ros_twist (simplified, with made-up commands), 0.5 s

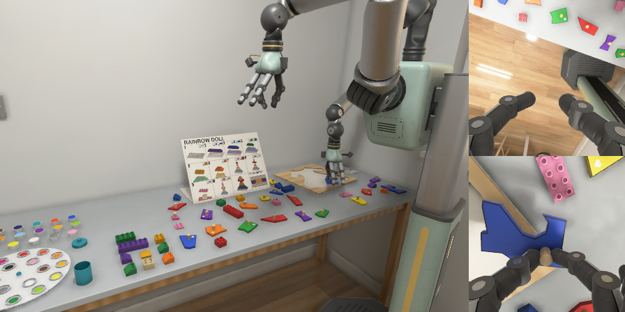R 358 -140 87, -6 4 -100, -79 61 7, 8, tips 0 -15 144, 23 84 142, 0 11 146, -23 84 142. L 286 443 497, 0 0 -100, 0 -100 0, 24, tips 0 22 145, 23 -100 131, 0 -20 146, -23 -100 131. Base. Camera -300 1139 608, 69 -66 -30, -68 -73 3

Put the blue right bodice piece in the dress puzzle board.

right_twist: {linear: {x: 0.139, y: -0.100, z: -0.001}, angular: {x: 0.00, y: 0.00, z: -1.40}}
right_gripper: {position: 0.000}
right_thumb: {thumb_x: 0.000, thumb_y: 0.000, thumb_z: 0.000}
right_index: {index_x: 0.000, index_y: 0.000, index_z: 0.000}
right_middle: {middle_x: 0.000, middle_y: 0.000, middle_z: 0.000}
right_ring: {ring_x: 0.000, ring_y: 0.000, ring_z: 0.000}
left_twist: {linear: {x: 0.000, y: -0.001, z: 0.000}, angular: {x: 0.00, y: 0.00, z: 0.00}}
left_gripper: {position: 0.024}
left_thumb: {thumb_x: 0.000, thumb_y: 0.000, thumb_z: 0.000}
left_index: {index_x: 0.000, index_y: 0.000, index_z: 0.000}
left_middle: {middle_x: 0.000, middle_y: 0.000, middle_z: 0.000}
left_ring: {ring_x: 0.000, ring_y: 0.000, ring_z: 0.000}
cmd_vel: {linear: {x: 0.000, y: 0.000}, angular: {z: 0.000}}
